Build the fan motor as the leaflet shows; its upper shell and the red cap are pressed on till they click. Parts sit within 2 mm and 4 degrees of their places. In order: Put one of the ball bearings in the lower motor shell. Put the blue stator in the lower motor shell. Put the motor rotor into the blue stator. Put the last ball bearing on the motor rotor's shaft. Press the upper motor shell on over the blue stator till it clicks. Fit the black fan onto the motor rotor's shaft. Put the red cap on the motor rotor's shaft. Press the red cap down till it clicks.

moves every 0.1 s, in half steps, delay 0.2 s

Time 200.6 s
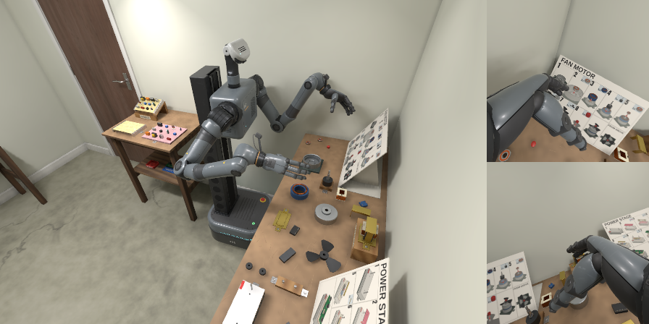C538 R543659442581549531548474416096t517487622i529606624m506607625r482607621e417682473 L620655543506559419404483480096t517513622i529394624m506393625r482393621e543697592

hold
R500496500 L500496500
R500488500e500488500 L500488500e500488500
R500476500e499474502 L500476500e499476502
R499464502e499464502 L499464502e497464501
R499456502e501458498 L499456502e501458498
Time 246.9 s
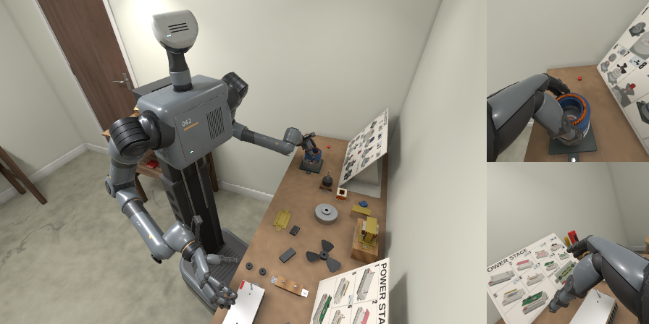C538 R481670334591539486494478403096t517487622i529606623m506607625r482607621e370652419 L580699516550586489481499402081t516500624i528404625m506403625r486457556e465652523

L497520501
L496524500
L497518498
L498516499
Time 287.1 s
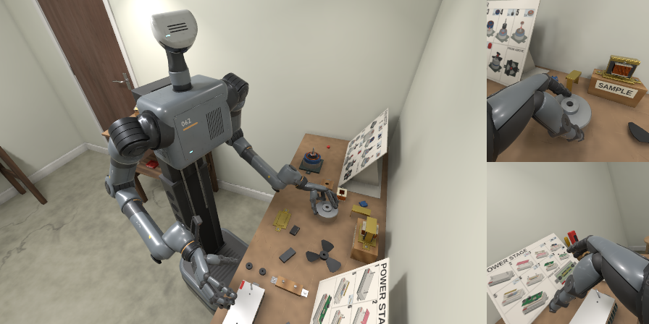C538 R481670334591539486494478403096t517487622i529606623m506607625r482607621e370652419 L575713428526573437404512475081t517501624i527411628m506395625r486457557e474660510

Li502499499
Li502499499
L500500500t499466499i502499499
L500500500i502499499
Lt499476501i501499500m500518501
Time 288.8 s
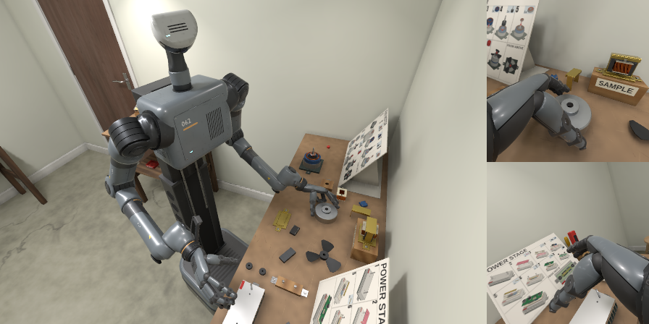C538 R481670334591539486494478403096t517487622i529606623m506607625r482607621e370652419 L575714428526573437404512474096t517512622i529397625m506393625r487460565e474660509

Lr500500501
hold
hold
Li500498499
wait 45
L503502499508500505500
L504506498518500513500
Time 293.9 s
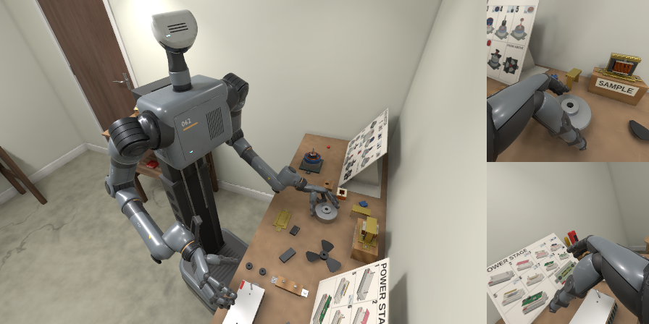C538 R481670334591539486494478403096t517487622i529606623m506607625r482607621e370652419 L575714428526573437404512474096t517512622i529398625m506393625r487460567e474660509

L505508496523500517500m500499500
L505510496524500518500
L502510497523500517500
L502508497519502514500i500496499
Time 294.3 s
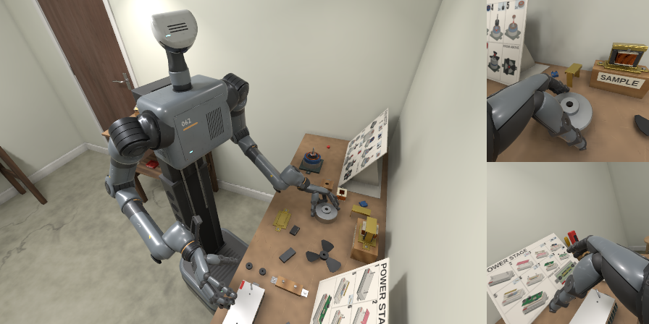C538 R481670334591539486494478403096t517487622i529606623m506607625r482607621e370652419 L576716428519582447403507475096t517512622i529398625m506393625r487460566e482660512

L500506496511502509500i500496499
L501506498504500505500e513498501
hold
Lr500500501
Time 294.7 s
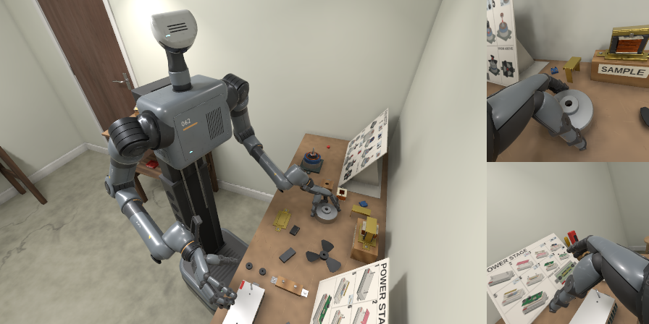C538 R481670334591539486494478403096t517487622i529606623m506607625r482607621e370652419 L577717428512589456403502476096t517513622i529393623m506393625r487460566e489660512

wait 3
L501504498i500499500
L502506497t500498501i500501500m500503500
Lt500492501i500501500m500509499
Lt500489501m500512499
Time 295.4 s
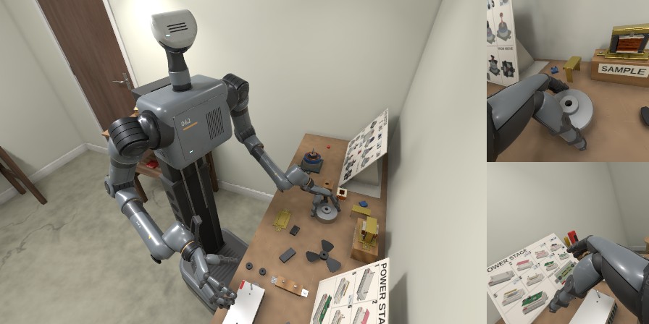C538 R480670334591539486494478403096t517487622i529606623m506607625r482607621e370652419 L577717428512589457403501476096t517512622i529393623m506393625r487460567e490660512

Lm500505500
Lt500487503i499511503m500505501r500500499
Lt501476503i499517504m500512501r500500497
L502502501t501464502i498521504m500519501
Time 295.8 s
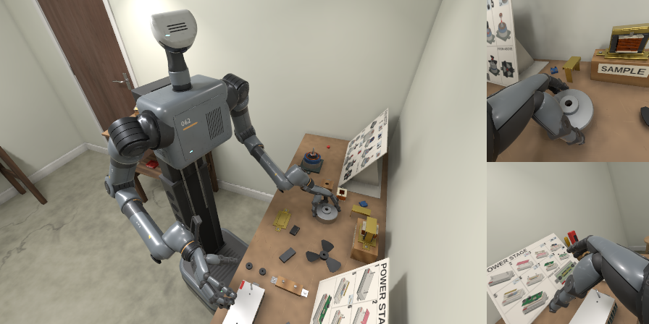C538 R480670334591539486494478403096t517487622i529606623m506607625r482607621e370652419 L577717428512590457403501476093t517505623i529394623m506397624r487460567e490660511

L502494501i499519503r500500497
L500484500t502463500i499520503r500500497
L500468500m500519500r500500497
L500460500t504464500r500500497
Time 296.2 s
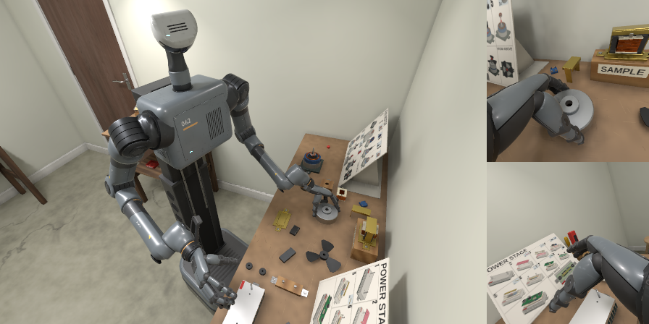C538 R481670334591539486494478403096t517487622i529606623m506607625r482607621e370652419 L577716428511589457403501476091t515505624i529397624m506398625r487460563e490660512

L500460500
L500466500r500499497
L502480501
hold
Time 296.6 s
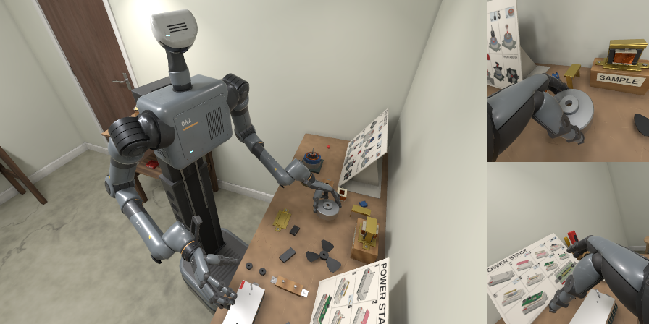C538 R481670334591539486494478403096t517487622i529606623m506607625r482607621e370652419 L577708428512589456403501476090t516504624i529397624m506398625r487460560e490659513

Lr500499499
hold
L501496503
L502486520500494500500r500499499
L504474543500488500500e491492522
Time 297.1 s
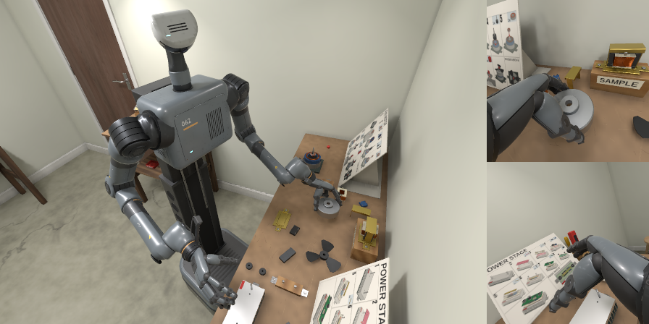C538 R481670334591539486494478403096t517487622i529606623m506607625r482607621e370652419 L577707428512589456403501476090t516504624i529397624m506398625r487458557e490659513

L509460565500482500500e483486532
L510450582500478500500e476484535
L510444589500476500500e472484534
L512442590500474500500e474484531
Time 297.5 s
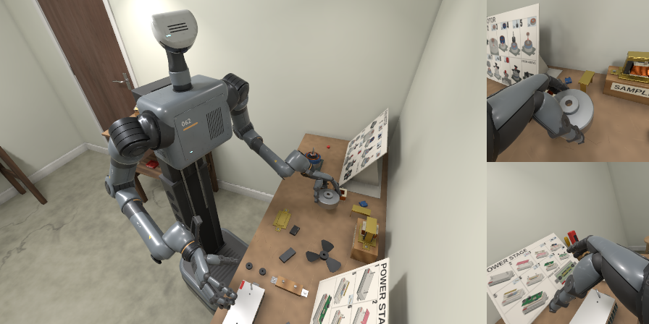C538 R481670334591539486494478403096t517487622i529606623m506607625r482607621e370652419 L579700439516589458406501466090t516504624i529397624m506398625r486457557e488658518

L514442591501474498500e476482527
L514446591501474498500e477484526
L512452595500474500500e476484523
L512458597502474501500e478484519
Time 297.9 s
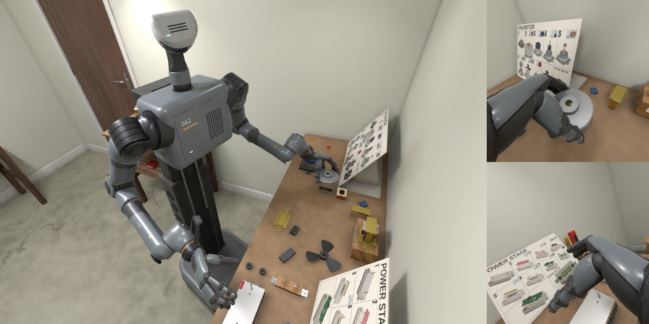C538 R481670334591539486494478403096t517487622i529606623m506607625r482607621e370652419 L582688459524589461414501449090t516504624i529397624m506398625r486457556e482654525

L515466601502474501500e478486517
L515476601501474498500e479486515
L515486604501472498500e478488512
L515494604500472500500e482490510
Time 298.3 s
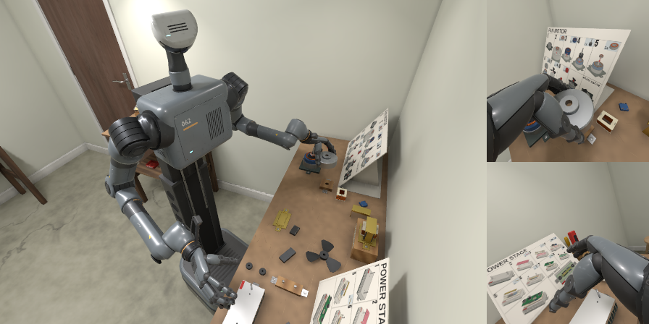C538 R481670334591539486494478403096t517487622i529606623m506607625r482607621e370652419 L585679480531589467426501433090t516504624i529397624m506398625r486457556e477650529

L515502604500474500500e484492507
L515506604503474499500e487492506
L515506604503474499500e492494505
L514506598501476498500e497496505
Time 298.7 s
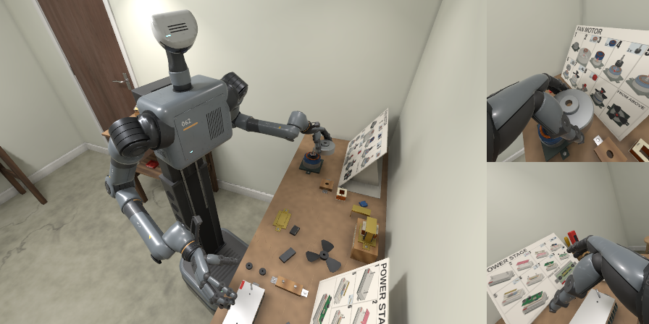C538 R481670334591539486494478403096t517487622i529606623m506607625r482607621e370652419 L589679503537589473441501419090t516504624i529397624m506398625r486457556e473648532

L511506577500482500500t504465500m499519500
L507504556500486500500
L504500528
hold
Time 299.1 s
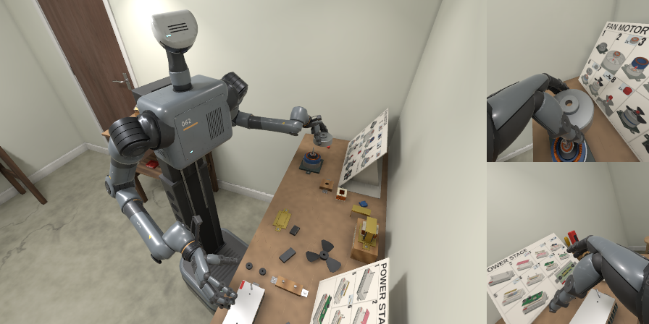C538 R481670334591539486495478403096t517487622i529606623m506607625r482607621e370652419 L591680523541589479454501411090t517504624i529397624m506398625r486457556e472647533

L500498500
hold
hold
hold
hold
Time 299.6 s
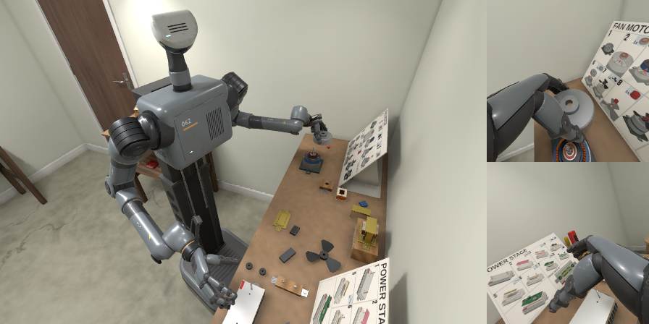C538 R481670334591539486494478403096t517487622i529606623m506607625r482607621e370652419 L592680525542589481456501410090t517504624i529397624m506398625r486457556e472647533

L485500490
L472504480
L459508472500498500500e466498490
L452510468e460496489
L456510472e462498488
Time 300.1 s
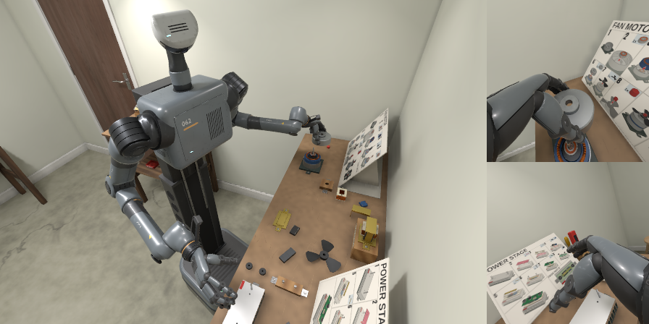C538 R481670334591539486494478403096t517487622i529606623m506607625r482607621e370652419 L589681523542589481456501410090t517504624i529397624m506398625r486457556e470647532

L469510478e473498490
L484522488
L495540497
L500548500
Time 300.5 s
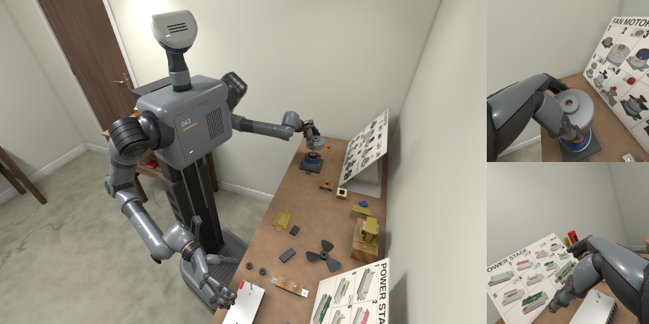C538 R481670334591539486494478403096t517487622i529606623m506607625r482607621e370652419 L580683517542589481457501410090t517504624i529397624m506398625r486457556e462647530

L500546500
L500540500t502465500i499519503m499519500e500504496
L500534500
L500528500
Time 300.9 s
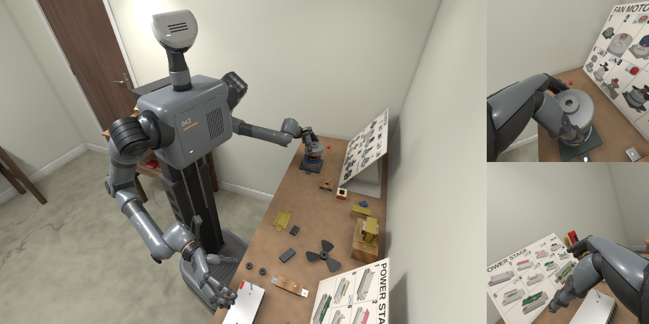C538 R481670334591539486494478403096t517487622i529606623m506607625r482607621e370652419 L580693517542589481456501410090t517504624i529397624m506398625r486457556e461648527

L500524500
L500522500
L500520500
L499512502
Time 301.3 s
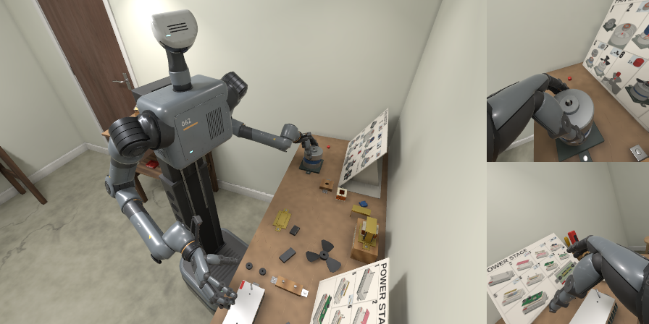C538 R481670334591539486494478403096t517487622i529606623m506607625r482607621e370652419 L580700517542589481456501410090t517504624i529397624m506398625r486457556e461649526

hold
hold
hold
hold
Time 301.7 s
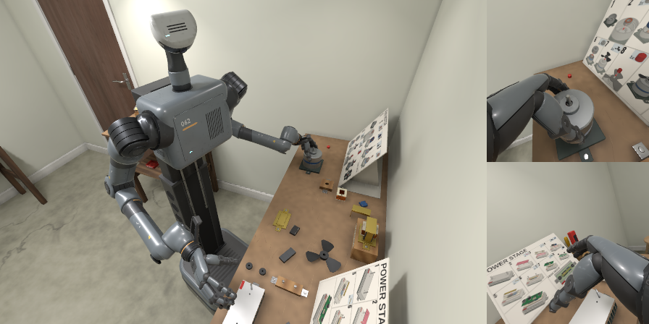C538 R480670334591539486494478403096t517487622i529606623m506607625r482607621e370652419 L579702517541589481456501410090t517505623i529398624m506399625r486457556e461650525

L503510499t504447495i499526503m499528498
L503522499t505437490i498532502m500533497
L502532501t505436489i498532502
L503540502i498533502e507504497
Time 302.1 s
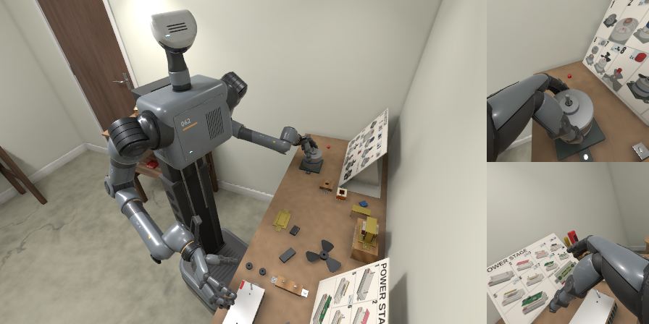C538 R480670334591539486494478403096t517487622i529606623m506607625r482607621e370652419 L579703517542589481456502410090t516505623i529398624m506399625r486457556e461650525

L504540500t505436489i497535502m500531497e506504499
hold
hold
hold
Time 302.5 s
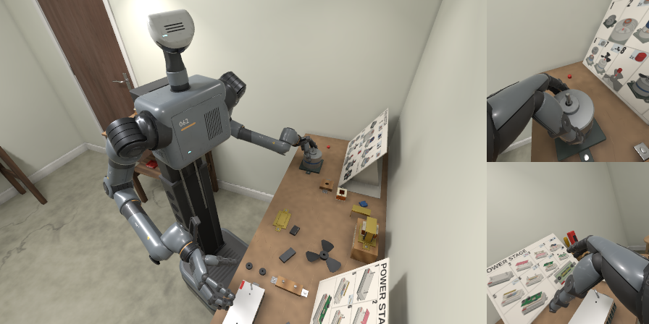C538 R479670333591539486494478403096t517487622i529606623m506607625r482607621e370651419 L579703517543589482456503410089t517505623i529399624m506400625r486457556e462650525

hold
L504526500
L504514500
L504502500
L503492499
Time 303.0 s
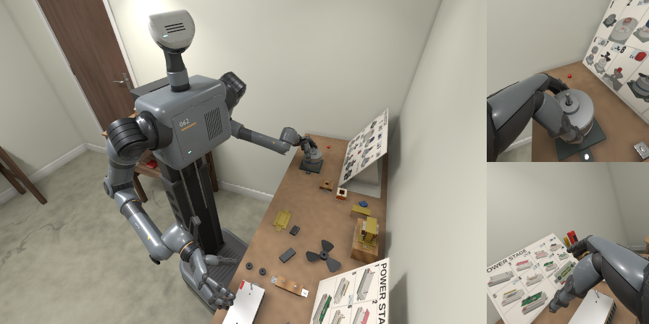C538 R480670334591539486494478403096t517487622i529606623m506607625r482607621e370652419 L579703517542589482456502410089t516505624i529399624m506400625r486457556e462650525

L503490499
hold
hold
hold
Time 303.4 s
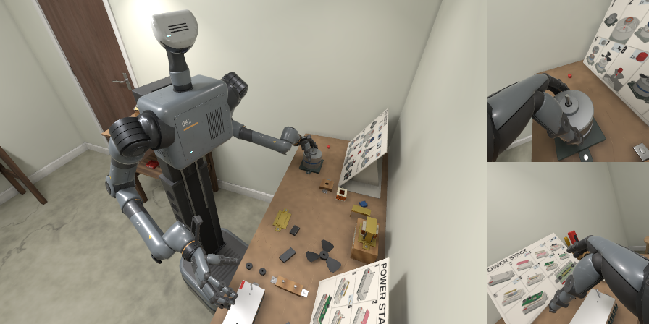C538 R481670334591539486494478403096t517487622i529606623m506607625r482607621e370652419 L579703517541589482457502410089t514505623i529400625m506400625r486457556e461650524

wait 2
Lt504466501i499517503m500516500
Lt501500500i500499500m500499500
Li500499500
Lt500501500i500499500m500498500
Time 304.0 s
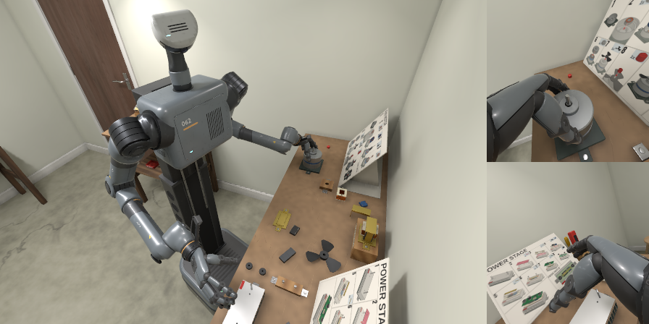C538 R481670334591539486494478403096t517487622i529606623m506607625r482607621e370652419 L579703517542589482457502410089t513505623i529399625m506399625r486457556e461650524

Lt501500501i500498500m500498500
Lt501501500i500497499m500498500
Lt502505499i500497499m500497500r500501504
Lt504505499r500501505
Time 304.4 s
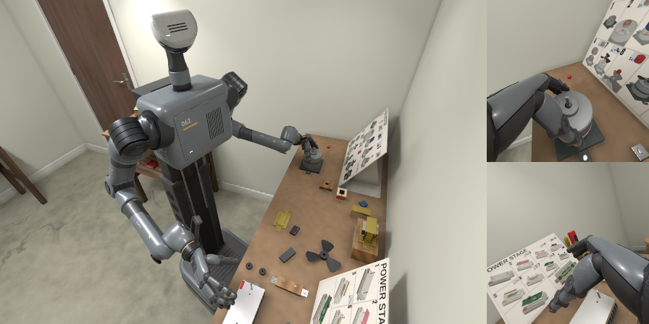C538 R481670334591539486494478403096t517487622i529606623m506607625r482607621e370651419 L580702517542589481456502410095t513508623i529396624m506397625r486457556e461650525

Lr500501505
Lt502501500r500501505
L496492502r500501505
L491478504r500501504
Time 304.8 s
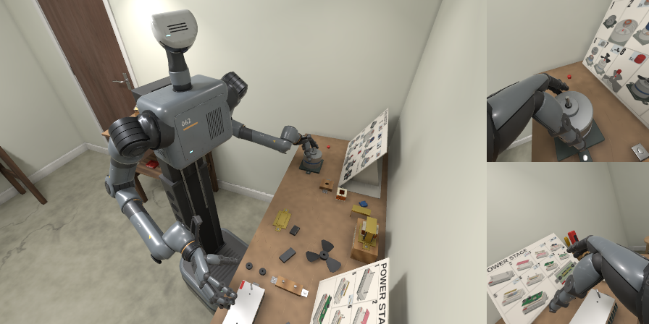C538 R481670334591539486494478403096t517487622i529606623m506607625r482607621e370652419 L580702517542589481456501410096t516513622i529393623m506394625r487458561e461649525

L484462507e483484515
L479450511e478478519
L476442511e477476518
L478440510e476476516
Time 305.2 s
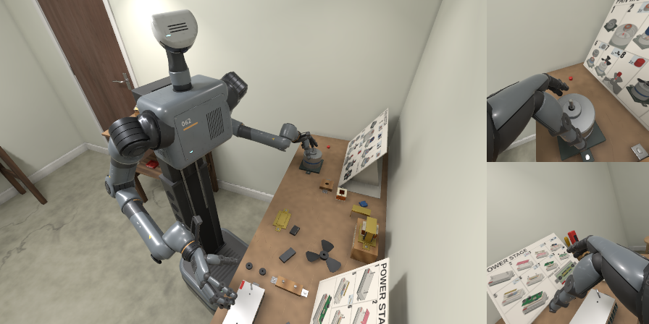C538 R481670334591539486494478403096t517487622i529606623m506607625r482607621e370652419 L578697517542589481456501410096t517513622i529393623m506394625r487460566e459648526

L480446509
L486458508
L491474504
hold
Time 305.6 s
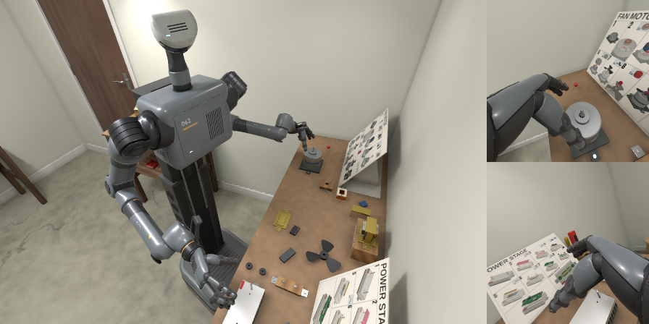C538 R481670334591539486494478403096t517487622i529606623m506607625r482607621e370652419 L573685520542589481456501410096t517513622i529393623m506394625r487460566e454643530

L500498500
hold
hold
hold
hold
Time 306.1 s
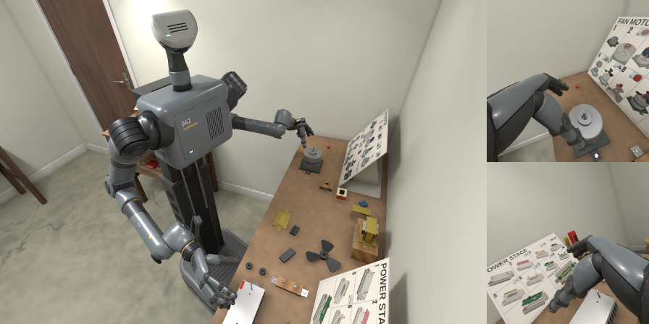C538 R481670334591539486494478403096t517487622i529606623m506607625r482607621e370652419 L572681520542589481456501410096t517513622i529393623m506394625r487460566e453642530

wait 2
Li500501500m500517499
Lm500545486
Lm500557462
Lm500541455
Lm500517466
hold
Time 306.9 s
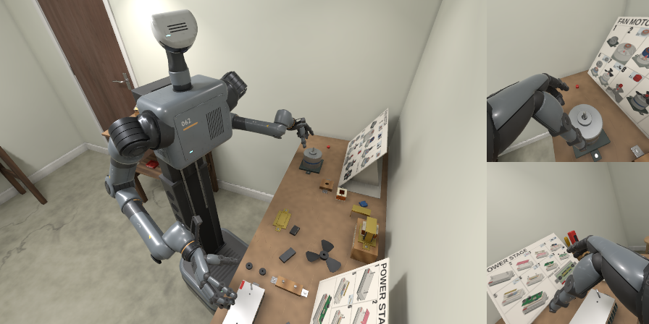C538 R481670334591539486494478403096t517487622i529606623m506607625r482607621e370652419 L572681520542589481456501410080t517513622i529395623m506439610r487460566e453642530

Lm500501495
hold
L500500488500502500500t500498501i500502501
L502504466500506500500
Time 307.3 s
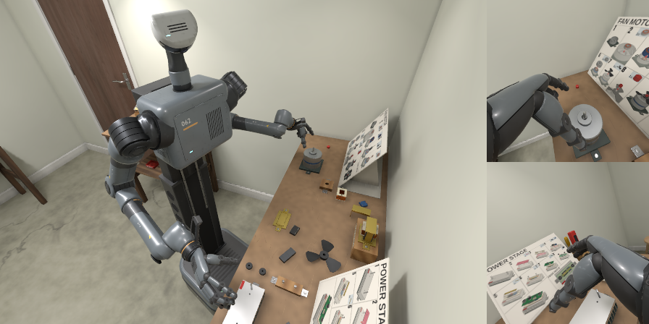C538 R481670334591539486494478403096t517487622i529606623m506607625r482607621e370652419 L572681520542589481456501410072t517513622i529394623m506456576r487460566e453642530

L506508438500512500500e515512498
L507510413499516502500e524516496
L506510400499518502500e528522489
L508510394497520501500e531526484
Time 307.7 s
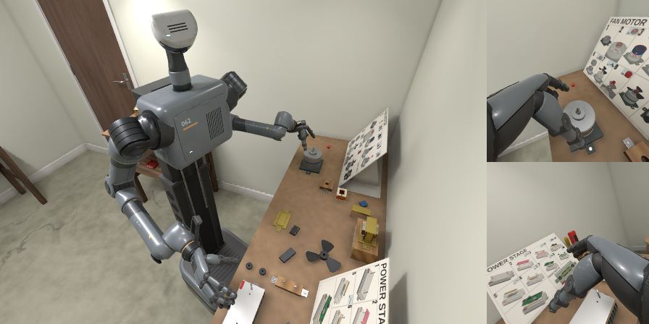C538 R481670334591539486494478403096t517487622i529606623m506607625r482607621e370652419 L572682513541589479452501412069t517511622i529396624m506456575r487460566e455643530

L508512394497522501500e537528483
L509512395499522502500e541528481
L508512394499520502500e543528477
L508512394497520501500e543528473
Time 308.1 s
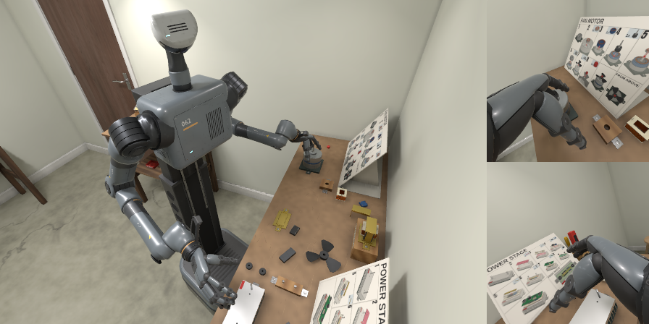C538 R481670334591539486494478403096t517487622i529606623m506607625r482607621e370652419 L574685490536589473440500420068t517511622i529396624m506456575r487460566e462649527

L505512394497520501500e542528470
L500514394497520501500e541526469
L496516394497520501500
L490518395499522502500
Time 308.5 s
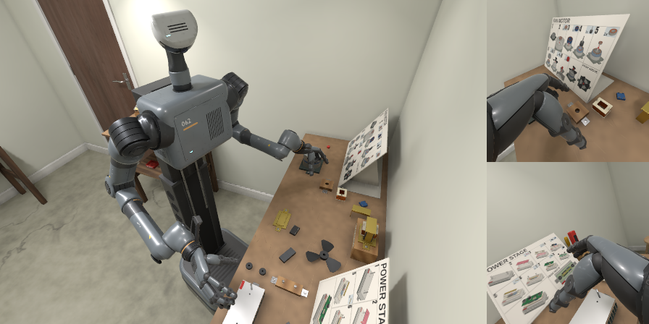C538 R481670334591539486494478403096t517487622i529606623m506607625r482607621e370652419 L575688467531589467429499430068t517511622i529396624m506456575r487460566e471655521

L487520397499522502500
L482522397497520501500e527516465
L477524398497520501500e525514464
L473524400497520501500e522512462
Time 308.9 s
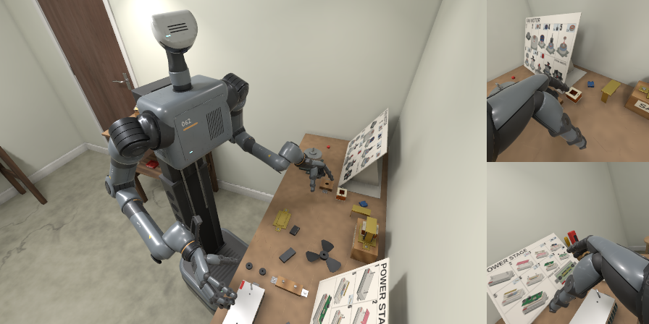C538 R481670334591539486494478403096t517487622i529606623m506607625r482607621e370652419 L573692444525589462419498442068t517511622i529396624m506456575r487460566e478660512

L470526401497520501500e520512461
L470526401497520501500e527510460
L469524398499522502500e546506468
L471526399499522502500e548504464
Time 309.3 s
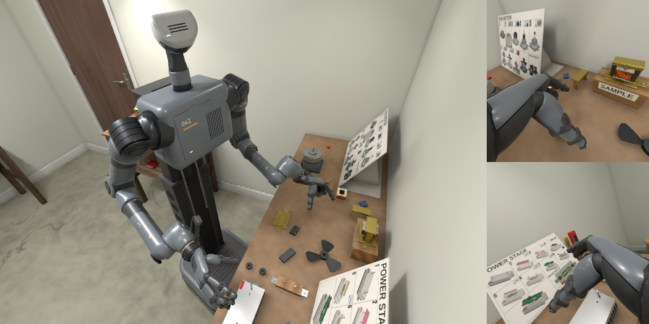C538 R481670334591539486494478403096t517487622i529606623m506607625r482607621e370652419 L567697421519589458411497455068t517511622i529396624m506456575r487460566e483663504

L472526402497520501500e539504456
L471524404497518501500e542502456
L473520415499518502500e544498459
L481516436499514502500e528498466
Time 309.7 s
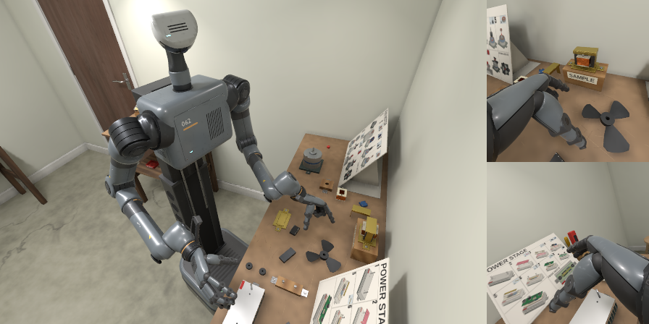C538 R481670334591539486494478403096t517487622i529606623m506607625r482607621e370652419 L561703399512588455405496469068t517511622i529396624m506456575r487460566e492664495

L488510462499508502500
L495504485
hold
hold
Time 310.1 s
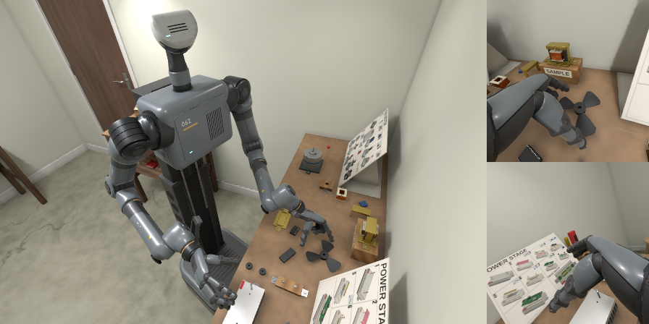C538 R481670334591539486494478403096t517487622i529606623m506607625r482607621e370652419 L556707385506588454403496478068t517511622i529396624m506456575r487460566e499664487

L500500500
L500500500
hold
hold
hold
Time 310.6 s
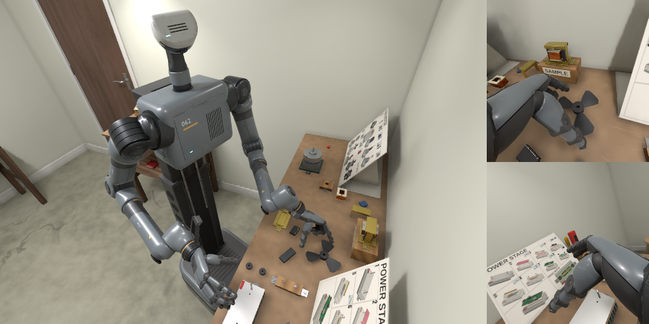C538 R481670334591539486494478403096t517487622i529606623m506607625r482607621e370652419 L556707384506588453402495479068t517511622i529396624m506456575r487460566e499664487

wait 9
L501518491
L503538480e520496487
L502544478501502498500e535492486
L504542482e526494485
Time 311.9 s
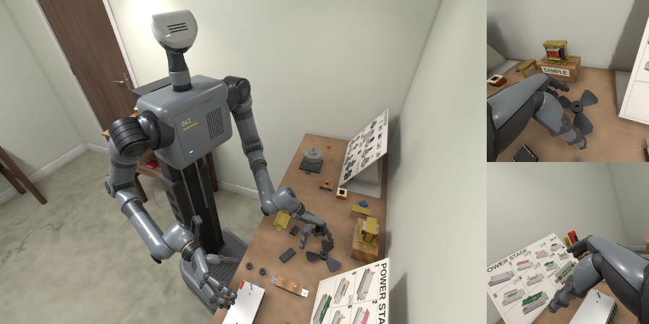C538 R481670334591539486494478403096t517487622i529606623m506607625r482607621e370652419 L556709383506588453402495479068t517511622i529396624m506456575r487460566e499664486

L503534488
L500524493
L499520497
L501520498
